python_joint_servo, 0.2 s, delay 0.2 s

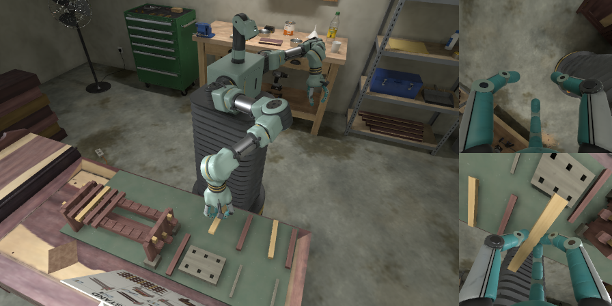R joints 106 16 100 100 -76 -88 84, 306 -604 189, 3 0 -100, -99 -16 -3, 17, tips 0 -20 147, 9 11 144, -10 10 144. L joints 101 60 -81 138 -123 113 -56, 386 239 273, 26 -5 -97, -14 -99 2, 59, tips 0 37 146, 33 -19 147, -33 -19 147. Torso joints 334. Base. Camera 600 -1051 969, -37 64 -67, 85 52 3
right.servo_j([1.859, 0.281, 1.747, 1.745, -1.325, -1.540, 1.461])
right.gripper.move(0.017)
right.move_thumb(0.000, -0.020, 0.147)
right.move_index(0.009, 0.011, 0.144)
right.move_middle(-0.010, 0.010, 0.144)
left.servo_j([1.765, 1.040, -1.406, 2.408, -2.153, 1.975, -0.983])
left.gripper.move(0.059)
left.move_thumb(0.000, 0.037, 0.146)
left.move_index(0.033, -0.019, 0.147)
left.move_middle(-0.033, -0.019, 0.147)
torso.move(0.334)
base.move(0.000, 0.000, 0.000)

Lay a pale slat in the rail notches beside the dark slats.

right.servo_j([1.887, 0.534, 1.593, 1.707, -1.371, -1.589, 1.243])
right.gripper.move(0.002)
right.move_thumb(0.000, -0.009, 0.142)
right.move_index(0.005, 0.003, 0.141)
right.move_middle(-0.006, 0.004, 0.140)
left.servo_j([1.765, 1.039, -1.407, 2.407, -2.153, 1.975, -0.983])
left.gripper.move(0.060)
left.move_thumb(0.000, 0.038, 0.146)
